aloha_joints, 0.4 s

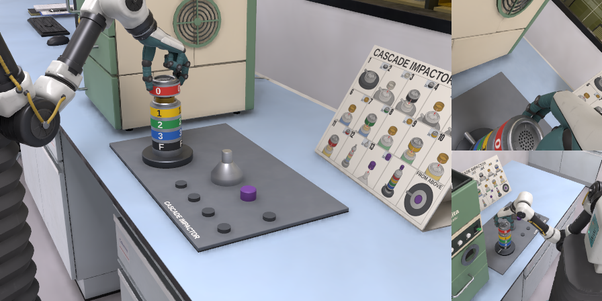R joints 14 0 122 -9 -100 10, 449 -257 203, 0 -1 -100, 97 -25 0, 64, tips 15 7 124, 24 86 125, 6 87 125, -10 42 56, -22 42 51. Torso joints 417. Base. Camera -551 -1095 581, 77 51 -39, 56 -83 0
[0.248, 0.001, 2.133, -0.159, -1.745, 0.174, 0.67, 0.015, 0.007, 0.124, 0.024, 0.086, 0.125, 0.006, 0.087, 0.125, -0.010, 0.042, 0.056, -0.022, 0.042, 0.051, 0.417, 0.000, 0.000, 0.000]

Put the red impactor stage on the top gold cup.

[0.245, -0.006, 2.131, -0.163, -1.741, 0.171, 0.51, 0.016, 0.034, 0.120, 0.023, 0.072, 0.124, 0.006, 0.073, 0.123, -0.011, 0.042, 0.057, -0.022, 0.042, 0.051, 0.417, 0.000, 0.000, 0.000]
